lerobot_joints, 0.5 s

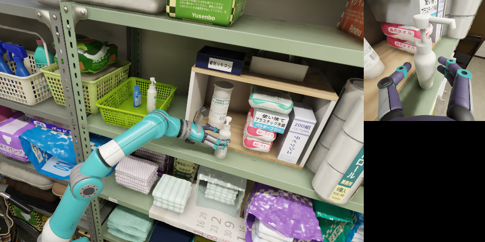R joints 91 19 41 -32 55 92, -5 -549 1465, -25 -93 -26, -97 26 0, 49, tips 0 -32 122, 10 32 123, -10 31 123. Torso joints 582. Camera -474 -115 1890, 74 -43 -52, -45 -89 10
{"j1.pos": 91.4, "j2.pos": 19.1, "j3.pos": 40.7, "j4.pos": -32.5, "j5.pos": 54.8, "j6.pos": 91.6, "grip.pos": 47, "thumb_x.pos": 0.0, "thumb_y.pos": -32.2, "thumb_z.pos": 122.2, "index_x.pos": 9.7, "index_y.pos": 31.6, "index_z.pos": 123.4, "middle_x.pos": -9.7, "middle_y.pos": 31.3, "middle_z.pos": 123.2, "t1.pos": 582.3}

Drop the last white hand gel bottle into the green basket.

{"j1.pos": 91.4, "j2.pos": 19.1, "j3.pos": 40.8, "j4.pos": -32.5, "j5.pos": 54.8, "j6.pos": 91.6, "grip.pos": 18, "thumb_x.pos": 0.0, "thumb_y.pos": -15.7, "thumb_z.pos": 118.8, "index_x.pos": 9.7, "index_y.pos": 17.8, "index_z.pos": 121.3, "middle_x.pos": -9.7, "middle_y.pos": 18.0, "middle_z.pos": 121.2, "t1.pos": 582.4}
